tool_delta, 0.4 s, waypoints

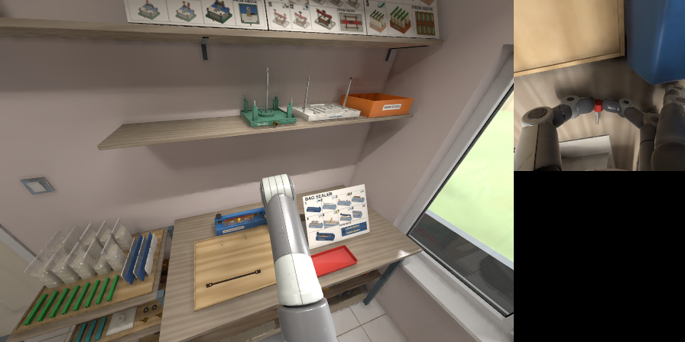R 140 881 729, 13 99 7, -7 -7 100, 11, tips 0 -20 157, 30 115 165, 0 15 159, -30 106 172. Base. Camera 885, 0 53 85, 100 0 0

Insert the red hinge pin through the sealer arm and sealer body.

R498500492500499500489t500507497i500490506m500488494r500502498 B500500500
